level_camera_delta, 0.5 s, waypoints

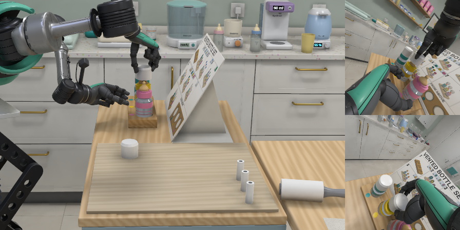R -86 470 1906, 0 100 0, 80 -1 59, 44, tips 15 17 124, 24 77 125, 6 76 125, -11 43 56, -22 42 51. L -144 553 1814, 93 36 9, 9 0 -100, 66, tips 15 -6 124, 24 -87 126, 7 -88 125, -10 -40 66, -22 -39 59. Base. Camera 642, 1 32 95, 100 -2 0

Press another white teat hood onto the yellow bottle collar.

R498509498500500500485t501512498i499494499m500494499r500500500l501499501 L500500500t500500500i500500500m500500500r500500500l500500499 B500500500
